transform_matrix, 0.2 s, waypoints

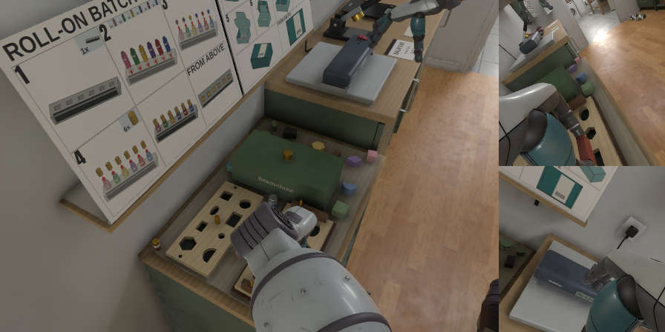R 631 -346 283, 4 0 -100, 100 -2 4, 119, tips 21 -14 152, 30 130 154, 6 130 155. L 546 309 92, 1 -4 -100, -18 98 -5, 22, tips 21 -28 153, 22 -86 155, 9 -56 78. Camera 357 695 783, 45 -55 -70, -79 -62 -2
right matrix: 0.015 0.999 0.036 0.631 1.000 -0.016 0.002 -0.346 0.002 0.036 -0.999 0.283; gripper: 0.119; thumb: 0.021 -0.014 0.152; index: 0.030 0.130 0.154; middle: 0.006 0.130 0.155
left matrix: -0.983 -0.182 0.015 0.546 -0.182 0.982 -0.044 0.309 -0.007 -0.046 -0.999 0.092; gripper: 0.022; thumb: 0.021 -0.028 0.153; index: 0.022 -0.086 0.155; middle: 0.009 -0.056 0.078

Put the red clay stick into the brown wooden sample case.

right matrix: 0.015 0.999 0.036 0.631 1.000 -0.015 0.002 -0.346 0.002 0.036 -0.999 0.283
left matrix: -0.985 -0.174 0.007 0.545 -0.174 0.984 -0.037 0.312 0.000 -0.038 -0.999 0.069; gripper: 0.006; thumb: 0.022 -0.038 0.151; index: 0.023 -0.077 0.153
